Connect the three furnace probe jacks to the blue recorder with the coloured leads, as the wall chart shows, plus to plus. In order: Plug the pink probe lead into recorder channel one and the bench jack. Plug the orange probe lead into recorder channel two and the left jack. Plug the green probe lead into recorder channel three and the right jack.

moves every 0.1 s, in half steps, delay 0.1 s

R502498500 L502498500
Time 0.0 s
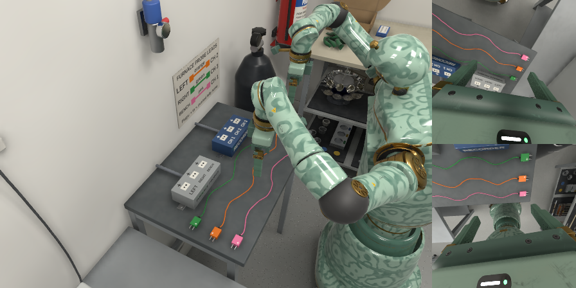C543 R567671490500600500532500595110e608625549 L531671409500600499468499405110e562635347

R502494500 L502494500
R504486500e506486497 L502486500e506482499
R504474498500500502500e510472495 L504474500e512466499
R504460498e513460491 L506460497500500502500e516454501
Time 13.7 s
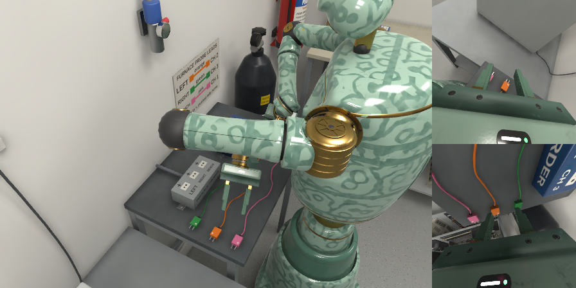C543 R561719505502584555407481532046e571638539 L511702385476560424403485519046e478622387

R603504509522524465500 L521582493475534491500e540596556
R577502507517522470500 L517568493479528491500
R549506505512516477500 L509550495485522494500
R524510503510512485500 L505534497491514496500
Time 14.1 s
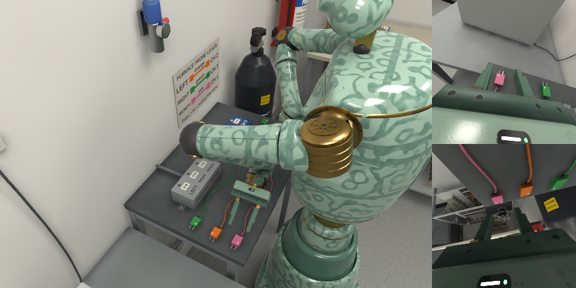C543 R581720507529572563411497545046e566641534 L514718383461548421410498543046e487643400

R510508501505506493500 L504516500495506498500
hold
hold
L499498498502500499500
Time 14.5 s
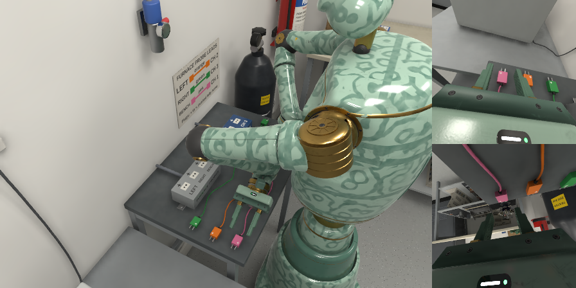C543 R583721507535568564412500548046e564643532 L515721383458545421412500548046e490648403

L499500498
hold
hold
hold
hold
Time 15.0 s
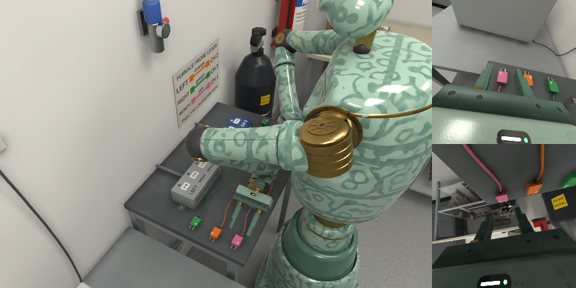C543 R582722507535569564412500548046e564643532 L515721383458546422412500548046e490647402

R500500500
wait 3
R503510505502500499500e518516508 L494508494
R505522513e536530515 L489518488498502501500
R505532513e534534511 L489530488
R504538507e523532501 L493538492
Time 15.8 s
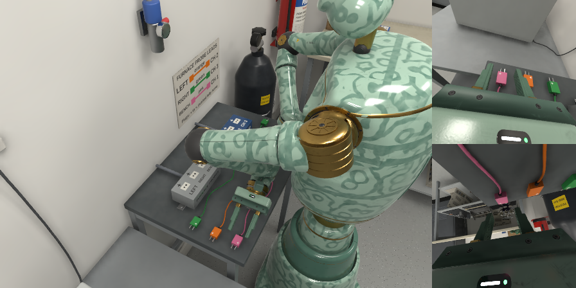C543 R583723508535568564412500548046e568646534 L514723382458546422412500548046e490649401

R502532503 L495534496
R501524502 L499524498
R500514500 L502514499
R500508500 L501508502
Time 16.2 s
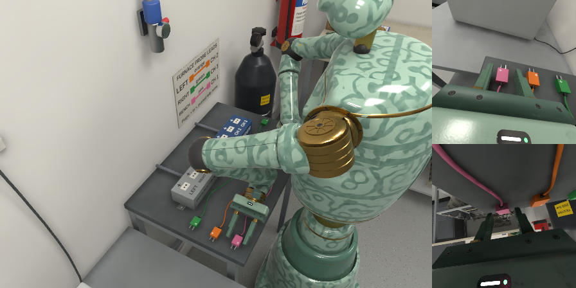C543 R583731510535568565412500548046e572652534 L512730380457545421412500548046e492654398

hold
hold
hold
R499500498500500500460 L502500499501500502460
R499500498500500500460 L502500499500500500460
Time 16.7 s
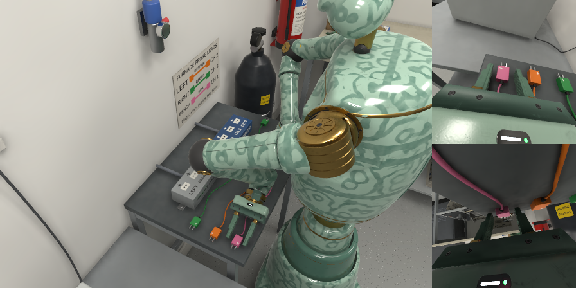C543 R583732510535568564412500548046e572652533 L512731381457545422412500548046e492655398

R500498500500500500460 L502500499500500500460
R500498500500500500490 L500498500500500500490
R502500499500500500490 L500498500500500500490
R502500499500500500490 L500500500500500500490
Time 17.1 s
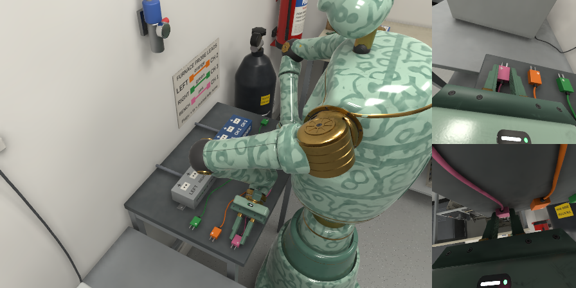C543 R583732510535568564412500548024e572652533 L513731381457545422413500548024e492655398

hold
hold
hold
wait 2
R497480499 L499480503502500499500
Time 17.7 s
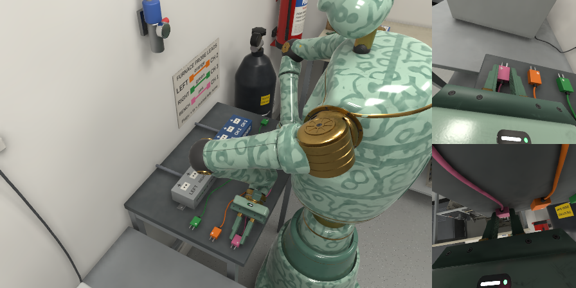C543 R583732510535568564412500548024e572652533 L512731381457545422413500548024e492655398

R494460497498504505500 L498460505502504495500e481468499
R484446493495512516500 L494446515505512484500e474456490
R474442490492520527500 L490442524507520476500e468448479
R464444488490526535500 L485442536509526467500e465448467
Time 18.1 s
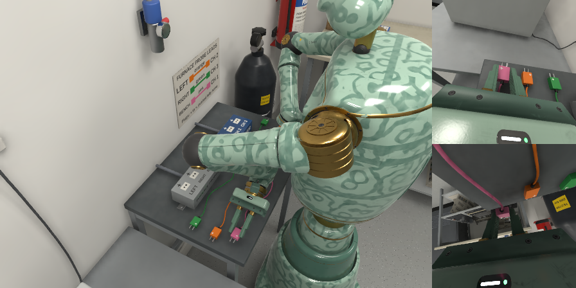C543 R581723509533572561415494553024e571646536 L512723383456551426416505554024e489649397

R456448486487530539500 L483448544511530462500
R447452483487532542500 L478452551512532459500
R439456481488532544500 L477456557512532459500
R434462480489530543500 L477460561513532458500
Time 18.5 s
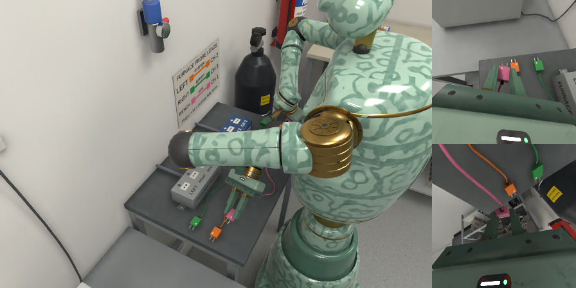C543 R570712506521585547434477571024e576635543 L508712393459569440433522571024e482639388

R427464479487530542500e517482511 L473462567513532458500
R424468478487530542500e514490508 L472466568512532459500
R423470477488532544500 L470470574513532458500
R422474475488530544500 L470476574514532460500e506532465
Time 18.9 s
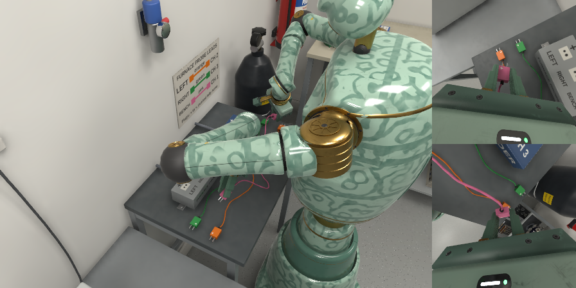C543 R555705501503593536461468586024e579631545 L503704408471585455461532586024e479637376

R420476476488530544500 L468478575514532460500e511538478
R420482476488530544500 L470482574514532460500
R421486477488530544500 L473488575514532460500
R421492477488530544500 L472494573514532460500
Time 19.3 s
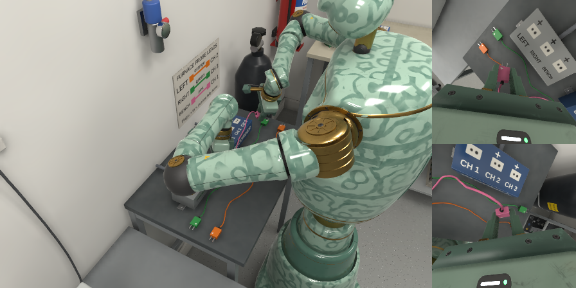C543 R537700496481594530493468595024e577630544 L497700424490594468492531595024e480644372

R424496478488530544500 L473496570513532458500
R428500481488530544500 L476502568515532457500e514526538
R432504481486528544500 L477506565515532457500e516520546
R437510482486530544500 L478510560514532460500e519522551
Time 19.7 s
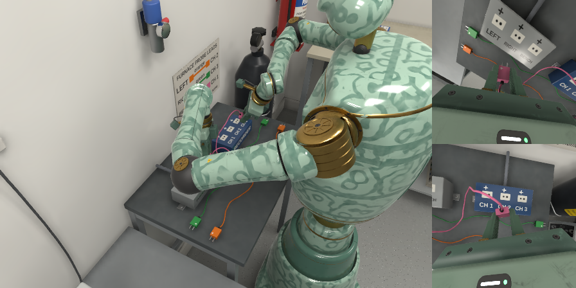C543 R523699492462588528519478596024e574635541 L491699437511596476519522596024e483650378

R444516485488530544500 L482516554513530461500
R448526488491524537500 L481528547511524466500
R452534488495518528500 L483536544510518474500
R468536492497510515500 L490540528507510487500
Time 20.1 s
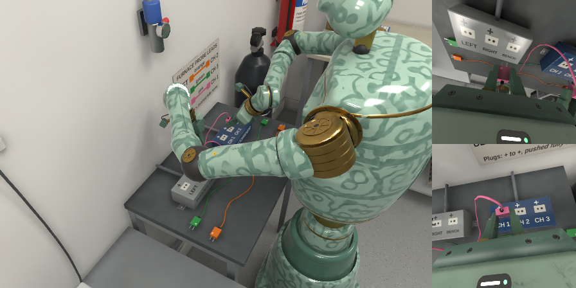C543 R509704489442575531545498589024e571645537 L486704450536591479544503590024e488654391

R485534497498502505500 L496536514
R497522499 L498522505
hold
hold
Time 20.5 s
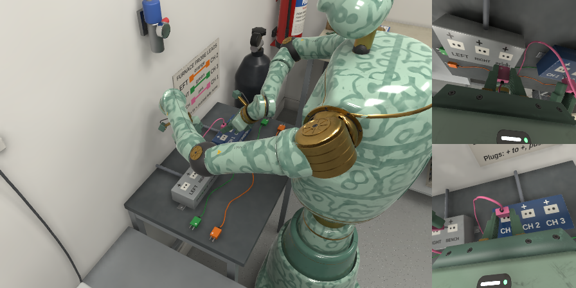C543 R505709488439573532547501588024e570650533 L485709453538590480547500588024e493657398

hold
R499506498 L502508499498502497500
R501512497 L500516500497502495500
R501516497 L500518500497502495500
R502514499 L501516502
